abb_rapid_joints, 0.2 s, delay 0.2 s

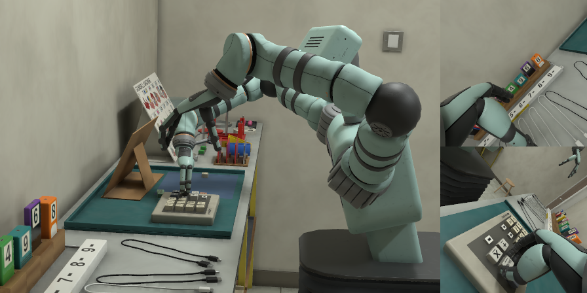R joints 113 80 -112 94 -47 65 76, 522 -254 59, 0 3 -100, -7 100 3, 17, tips 14 25 104, 18 54 105, 4 53 105. L joints 52 129 -9 115 140 -81 54, 439 349 316, 0 0 -100, -100 0 0, 81, tips 13 10 103, 18 -89 104, 3 -90 105. Torso joints 139. Base. Camera 278 1694 616, 8 -97 -22, -100 -9 3
T_ROB_R: MoveAbsJ [113.4,80.3,-112.2,94.2,-47.4,65.4,75.9], vmax, fine, tool0;
T_ROB_R: g_MoveTo 16.6;
T_ROB_R: Set_thumb [14.3,24.6,104.2];
T_ROB_R: Set_index [18.0,54.1,105.3];
T_ROB_R: Set_middle [3.6,53.3,105.3];
T_ROB_L: MoveAbsJ [51.8,129.2,-8.6,115.0,139.7,-80.6,54.4], vmax, fine, tool0;
T_ROB_L: g_MoveTo 80.6;
T_ROB_L: Set_thumb [12.7,10.3,103.3];
T_ROB_L: Set_index [17.8,-89.0,104.3];
T_ROB_L: Set_middle [3.4,-89.5,105.2];
Set_torso [138.7];
Set_base [0.0,0.0,0.0];

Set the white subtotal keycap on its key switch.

T_ROB_R: MoveAbsJ [112.9,80.1,-112.2,94.0,-47.3,65.0,75.7], vmax, fine, tool0;
T_ROB_R: g_MoveTo 1.9;
T_ROB_R: Set_thumb [13.3,33.6,101.2];
T_ROB_R: Set_index [17.1,48.1,103.6];
T_ROB_R: Set_middle [3.7,49.9,104.0];
